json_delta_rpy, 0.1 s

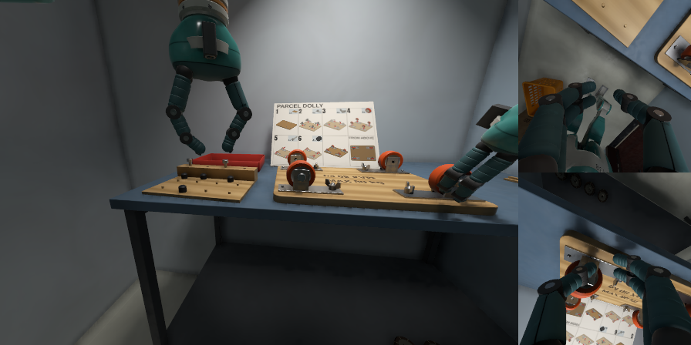R 527 -312 54, 47 2 -88, -41 89 -19, 23, tips 0 -20 145, 12 20 146, -12 20 146. L 441 114 136, 1 0 -100, 47 -88 0, 24, tips 0 21 146, 12 -20 146, -12 -20 146. Base. Camera 191 12 158, 96 12 -25, 13 -99 0

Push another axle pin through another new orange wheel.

{"right": {"position": {"x": -1.3, "y": -4.2, "z": 2.3}, "grip": 0.19}}
